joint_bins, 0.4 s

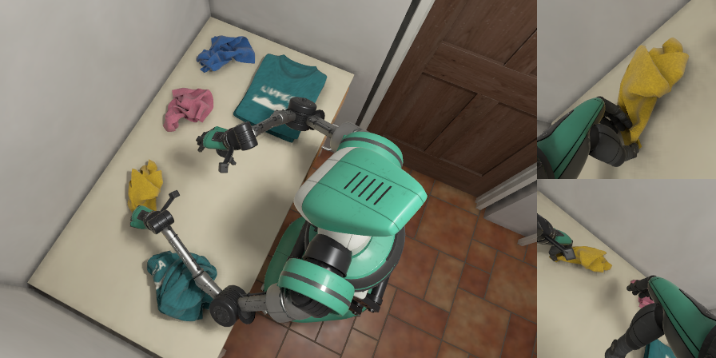R joints 73 23 -45 116 39 -115 57, 494 -55 1042, 0 0 -100, 100 0 0, 96, tips 15 -12 123, 21 106 124, 4 106 125, -13 107 122, -28 104 102. L joints 52 27 -35 81 26 -72 26, 656 194 820, 0 1 -100, -100 2 0, 28, tips 15 -25 125, 21 -67 126, 4 -69 125, -12 -69 122, -28 -69 109. Torso joints 217. Base. Camera 142 349 2187, 14 -33 -93, -90 -43 2

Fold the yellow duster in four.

128 128 128 128 128 128 128 255 128 128 128 128 128 128 128 128 128 128 128 128 128 128 128 127 128 128 128 128 129 128 29 127 122 128 128 134 128 128 133 128 128 133 128 129 133 128 128 128 128 128
